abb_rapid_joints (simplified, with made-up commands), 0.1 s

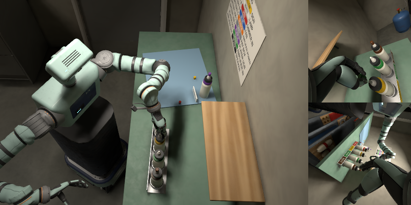R joints -31 78 53 122 146 -59 -95, 406 -378 247, 84 9 -53, -10 99 0, 81, tips 13 -10 103, 18 89 104, 3 90 105. L joints 90 45 -44 105 104 -116 89, 526 52 267, -1 1 -100, -93 36 1, 6, tips 13 -29 104, 20 -45 105, 5 -50 105. Torso joints 204. Base. Camera 792 -420 1306, -29 47 -83, 85 53 0
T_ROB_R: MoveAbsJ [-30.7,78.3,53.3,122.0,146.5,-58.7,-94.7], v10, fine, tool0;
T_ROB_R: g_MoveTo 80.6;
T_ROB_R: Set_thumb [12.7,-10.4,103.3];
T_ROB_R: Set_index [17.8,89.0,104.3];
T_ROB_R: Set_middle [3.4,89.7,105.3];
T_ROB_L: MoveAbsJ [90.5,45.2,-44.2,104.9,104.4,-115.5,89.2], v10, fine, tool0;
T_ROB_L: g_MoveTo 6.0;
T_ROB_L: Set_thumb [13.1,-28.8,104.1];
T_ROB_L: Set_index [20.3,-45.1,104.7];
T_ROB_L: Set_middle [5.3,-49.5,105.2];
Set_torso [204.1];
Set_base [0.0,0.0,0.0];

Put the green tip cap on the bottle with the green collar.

T_ROB_R: Set_thumb [12.6,-10.3,103.3];
T_ROB_R: Set_middle [3.4,89.6,105.3];
T_ROB_L: MoveAbsJ [93.2,36.7,-47.2,95.5,97.8,-113.5,88.2], v400, fine, tool0;
T_ROB_L: g_MoveTo 0.0;
T_ROB_L: Set_thumb [12.7,-41.8,99.4];
T_ROB_L: Set_index [19.0,-41.1,103.0];
T_ROB_L: Set_middle [4.8,-40.5,101.1];
